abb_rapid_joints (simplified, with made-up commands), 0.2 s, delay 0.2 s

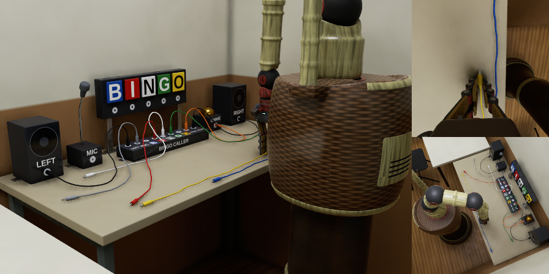R joints 21 26 63 88 -28 2 88, 401 -149 800, 1 -3 -100, -99 -15 -1, 10. Torso joints 392. Base. Camera -697 1089 1308, 73 -62 -27, -65 -76 0
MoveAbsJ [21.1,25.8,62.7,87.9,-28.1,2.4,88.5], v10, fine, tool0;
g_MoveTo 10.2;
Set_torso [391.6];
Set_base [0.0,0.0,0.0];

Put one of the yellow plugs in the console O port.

MoveAbsJ [19.8,36.6,37.6,103.1,-9.3,5.1,71.6], v600, fine, tool0;
g_MoveTo 0.0;
Set_torso [394.0];
